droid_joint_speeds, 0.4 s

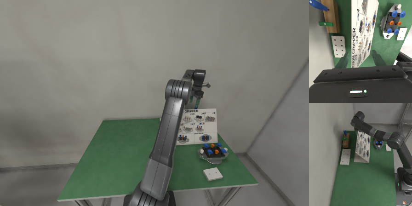R joints 29 50 33 0 97 52, 609 -379 1196, 0 0 -100, -99 -16 0, 70. Torso joints 533. Base. Camera -77 -9 1601, 87 -7 -49, -8 -100 0

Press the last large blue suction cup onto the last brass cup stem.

[0.00, -0.01, 0.02, 0.00, -0.01, 0.00, 0.37, 0.000, 0.000, 0.000, 0.000]
